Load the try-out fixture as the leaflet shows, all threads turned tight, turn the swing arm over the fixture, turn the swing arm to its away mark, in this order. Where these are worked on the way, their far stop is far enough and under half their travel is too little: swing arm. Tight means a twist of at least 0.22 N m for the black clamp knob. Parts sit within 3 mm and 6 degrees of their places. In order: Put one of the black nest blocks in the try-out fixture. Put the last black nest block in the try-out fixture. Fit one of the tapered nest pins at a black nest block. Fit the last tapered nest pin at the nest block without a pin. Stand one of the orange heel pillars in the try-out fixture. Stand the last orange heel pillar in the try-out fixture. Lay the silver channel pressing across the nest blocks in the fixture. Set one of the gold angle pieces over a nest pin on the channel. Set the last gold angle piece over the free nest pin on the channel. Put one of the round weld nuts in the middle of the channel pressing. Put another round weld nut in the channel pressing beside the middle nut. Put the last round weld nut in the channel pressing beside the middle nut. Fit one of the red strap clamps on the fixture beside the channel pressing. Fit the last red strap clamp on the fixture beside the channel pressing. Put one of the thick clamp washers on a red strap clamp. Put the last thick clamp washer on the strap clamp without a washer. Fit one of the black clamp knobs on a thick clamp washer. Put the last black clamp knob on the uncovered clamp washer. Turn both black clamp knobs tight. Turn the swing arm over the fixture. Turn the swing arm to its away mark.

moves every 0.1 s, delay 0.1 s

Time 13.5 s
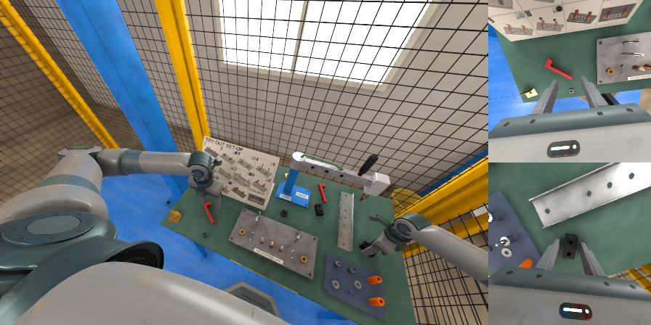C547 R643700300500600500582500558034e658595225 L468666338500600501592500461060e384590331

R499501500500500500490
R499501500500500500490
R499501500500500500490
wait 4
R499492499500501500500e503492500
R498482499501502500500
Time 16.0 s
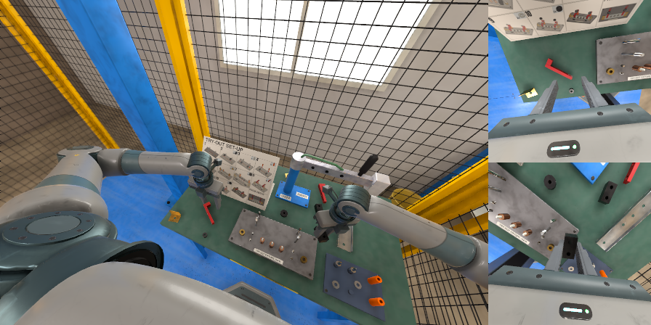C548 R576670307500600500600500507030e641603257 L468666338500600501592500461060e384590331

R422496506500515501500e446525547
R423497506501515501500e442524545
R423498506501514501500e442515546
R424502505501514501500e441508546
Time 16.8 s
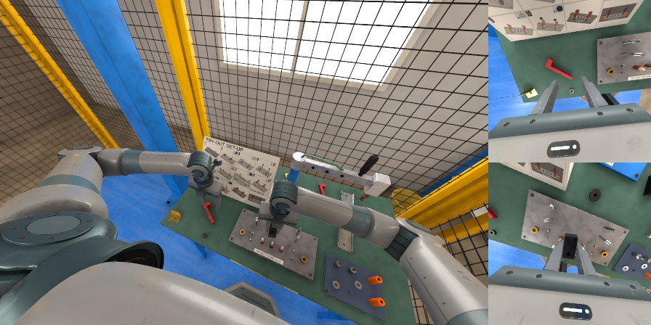C548 R528671311500600499597499476030e604616283 L469666338500600501592500461060e385590331

R457540502501512501500e457524500 L501500498
R472541501501510501500e471521494
R486533500501507501500e483515493
R494524499501505501500e491510494
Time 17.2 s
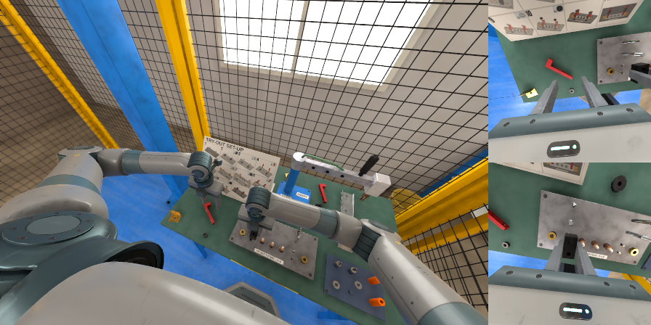C548 R514683313500600500593500463030e593623282 L469666338500600501592500461060e385591331

R499514499
hold
R501503499
hold
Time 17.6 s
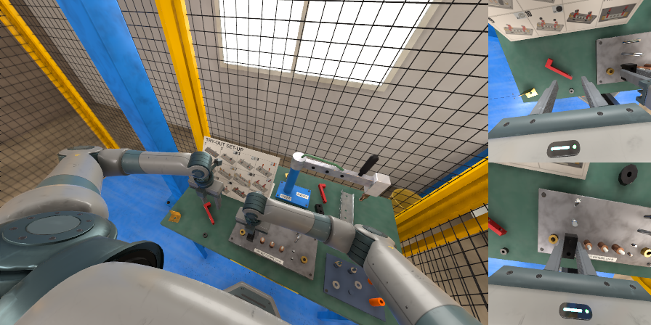C548 R513688313500600500592500460030e592625281 L469666338500600501592500461060e385591331

hold
hold
hold
R500499499500500499500
R500501499
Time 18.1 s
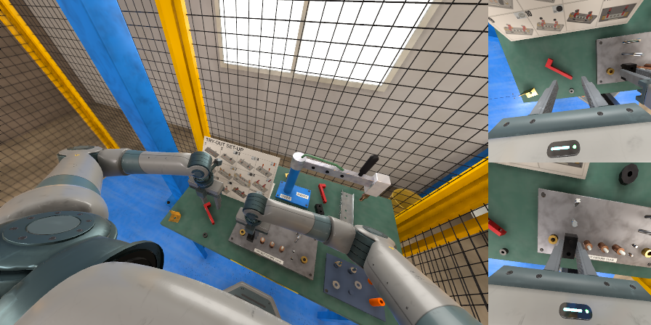C548 R513689313500600500592500460030e592625281 L469666338500600501592500461060e385590331

R500504499499501499500
R501508499499501500500
R501510499
R501512499
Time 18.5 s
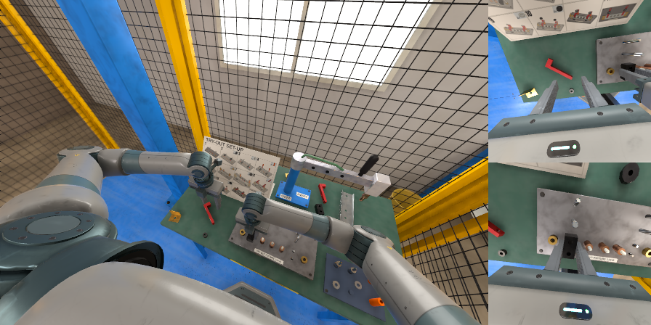C548 R513691313500600499591499459030e592626280 L469666338500600501592500461060e385590331

R501513499
R501512498
R500509499
R500506499
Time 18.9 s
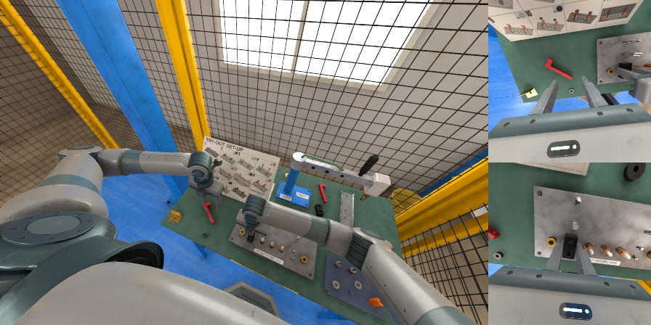C548 R514695313500600499591499459030e591627279 L469666338500600501592500461060e385591331

hold
hold
hold
R501501498500500500510
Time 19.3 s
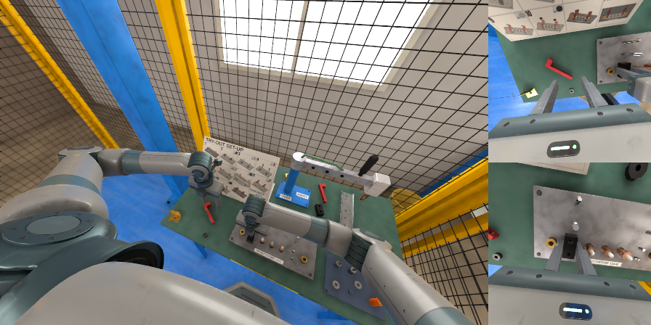C548 R513695313500600500591500459030e591627279 L469666338500600501592500461060e385591331

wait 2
R500501499
R500497499
R500488499
R502473500500499500500
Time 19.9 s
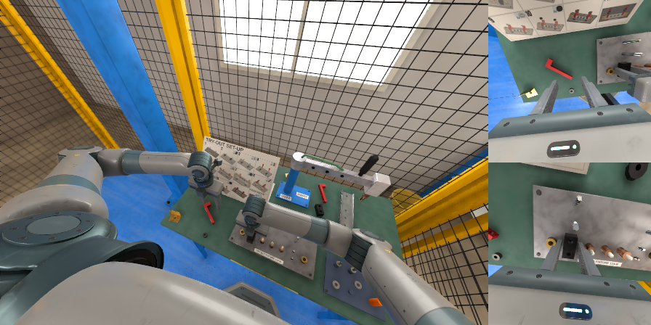C548 R513695313500600499591499459040e591627279 L469666338500600501592500461060e385591331

R504455501501497500500e508480516
R511443503502495500500e514473520
R520437507503494500500e523465521
R535443512504493500512e535459518
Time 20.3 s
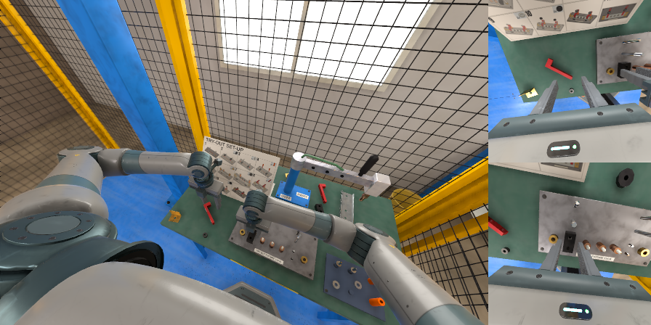C548 R515681314500600501593500462040e595620284 L469666338500600501592500461060e385591331

R550456518504493499500e546459510
R561474522503493499500
R568490524503493499500
R570503526503493499500
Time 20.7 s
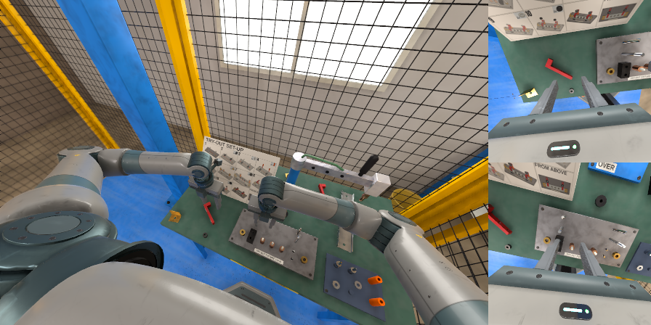C548 R530668320501600505595501469052e610610284 L469666338500600500592500461060e385591331

R571513526504493499500
R570519526504493499500
R569522526505493499500
R570523526505493499500e537487474
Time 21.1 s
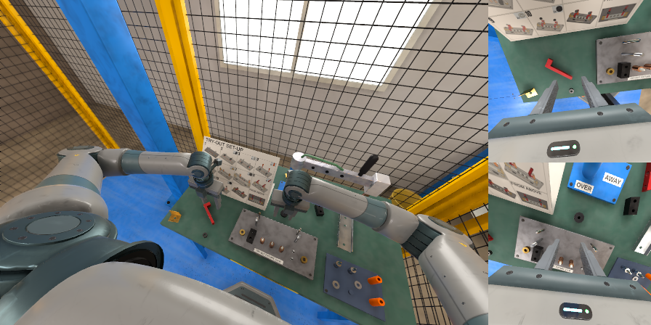C548 R552671328501600509597501477052e625605276 L469666338500600501592500461060e385590331

R570524526505493499500e534487475
R570524525504493499500
R570524525504493499500
R569523525505493499500
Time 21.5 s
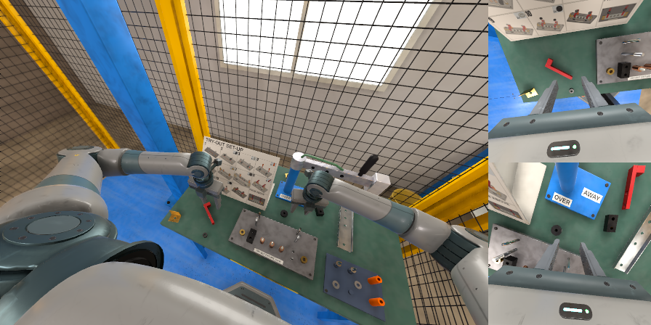C548 R573679336501599513599501485052e635602268 L469666338500600501592500461060e384590331

R567523525505494498500
R561523522505494498500
R552521519504495498500
R541518514503496499500
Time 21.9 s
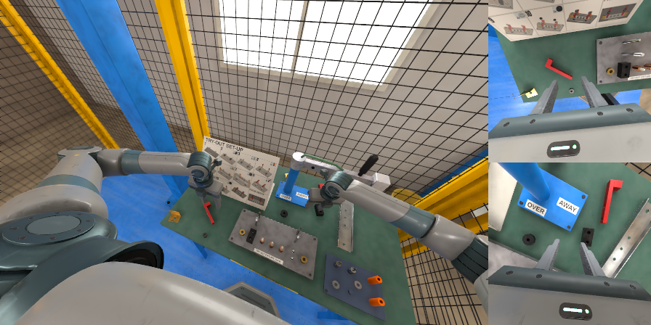C548 R594686344501598517600500492052e639601263 L468666338500600501592500461060e384590331

R528513509502497499500
R517509505
hold
R504503500
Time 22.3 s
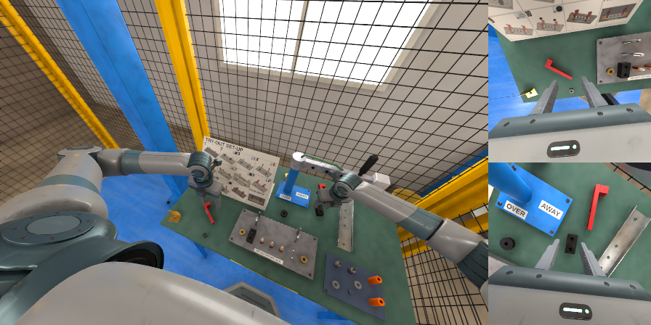C548 R602690348501598519600500495052e640601262 L468666338500600501592500461060e384590331

hold
hold
R500501499
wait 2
R500504499
R500509499501501500500
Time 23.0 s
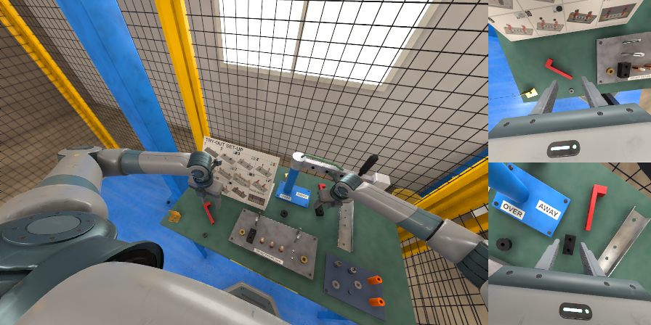C548 R603691348501598519600499495052e640601262 L468666338500600501592500461060e384590331

R500517499501502500500e495505502
R500523499501503500500
R500523499
R500520499
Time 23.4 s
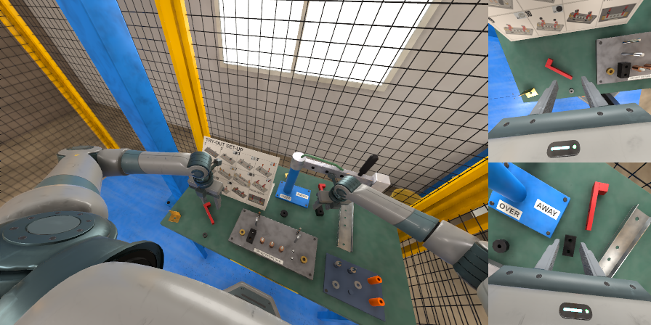C548 R603696348502598520600499493052e638604262 L468666338500600501592500461060e384590331

hold
R501507499
hold
hold
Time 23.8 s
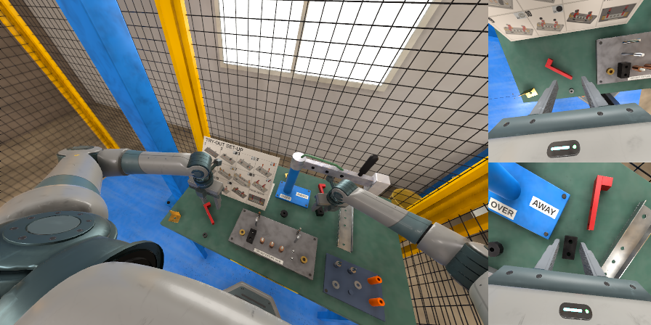C548 R603700348502598520600499492052e637606262 L468666338500600501592500461060e384590331

hold
R500500499500501501460
R500500499500501501460
R500500499500500500466
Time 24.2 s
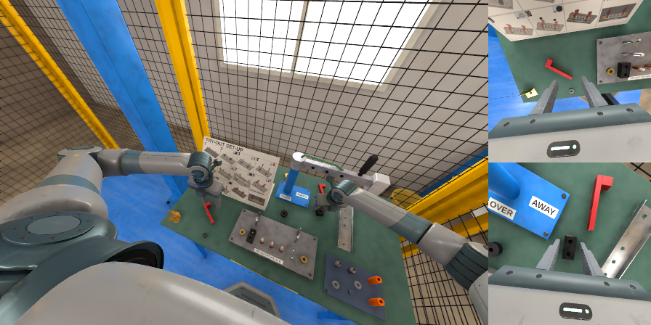C548 R603700348502598520600500492029e637606262 L468666338500600501592500461060e384590331

R500501499500500500500
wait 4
R501501499
hold
hold
R501493498
R499483496500501500500
R491468488500503500500
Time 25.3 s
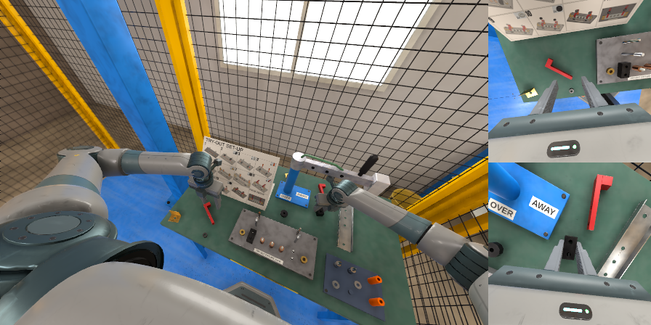C548 R603699348502598520600500492030e637605261 L468666338500600500592500461060e384590331

R481456477500505500500
R470451464500506500500e517484490
R463453456500507500500e515487490
R458458450500507500500e510492492
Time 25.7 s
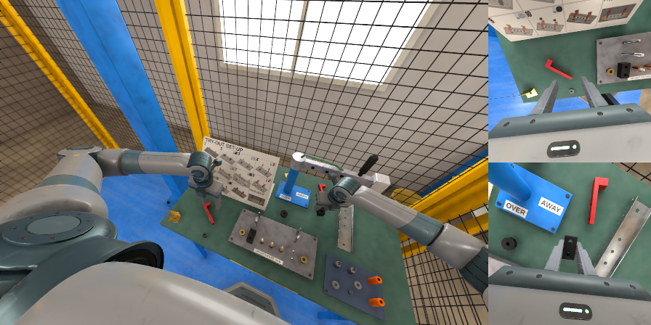C548 R597686341503598520599500487030e642601258 L468666338500600500592500461060e384590331

R456463447499508500500e506496494
R454466446499508500500
R453468445499508501500
R453473444500508501500
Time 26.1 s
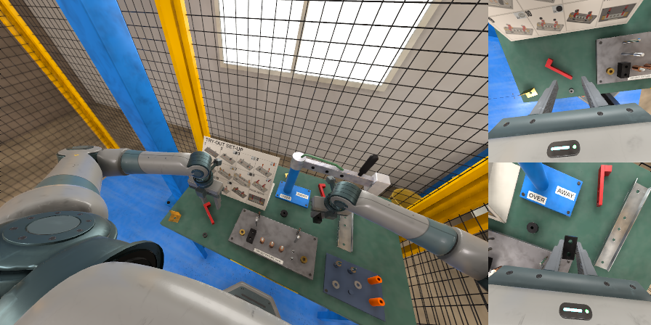C548 R583674325505598520598499478030e644601256 L468666338500600501592500461060e384590331

R452478442500508501500
R451490442500508500500e482521507
R452504443499508500500e476529507
R458524451499508500500e474535501
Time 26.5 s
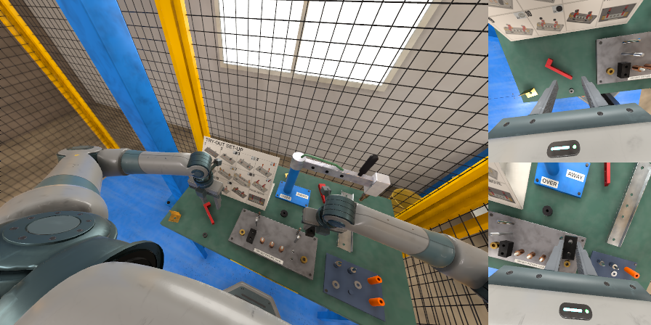C548 R568668308506598520595500470030e639607257 L468666338500600501592500461060e384590331

R467540460499507500500e475538493
R478547473500506500500e480533487
R487546483500505500500e486526486
R494536491e492517488
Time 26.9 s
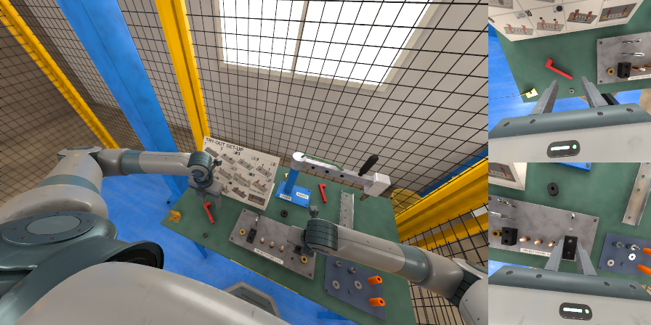C548 R558680296508598518593499463030e632619254 L469666338500600501592500461060e385590331

R497525495500503501500e496510492
R500514497e499504496
hold
R500503498
